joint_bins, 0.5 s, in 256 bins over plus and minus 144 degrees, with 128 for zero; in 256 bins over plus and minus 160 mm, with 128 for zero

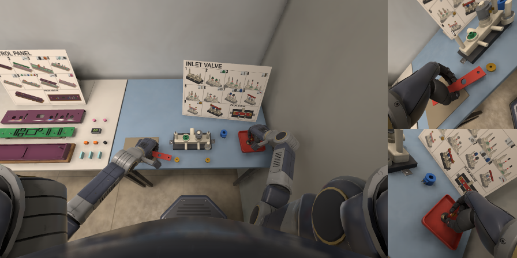R joints 20 3 7 74 32 -54 -59, 448 -293 43, 0 0 -100, 95 30 0, 8, tips 15 30 124, 16 63 125, 6 43 75, -10 40 66, -21 39 60. L joints -70 -32 41 92 10 -33 18, 373 196 50, 0 0 -100, -97 25 0, 22, tips 15 -26 124, 24 -63 125, 6 -63 125, -10 -43 56, -22 -42 51. Torso joints 776. Base. Head 0 62. Camera 97 0 818, 47 0 -88, 0 -100 0

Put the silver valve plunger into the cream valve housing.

128 128 128 127 128 128 128 1 128 133 128 128 125 128 128 128 128 128 128 128 128 128 128 128 128 128 128 128 128 128 20 128 128 128 128 128 128 128 128 128 128 128 128 128 128 128 128 128 128 128 128 128
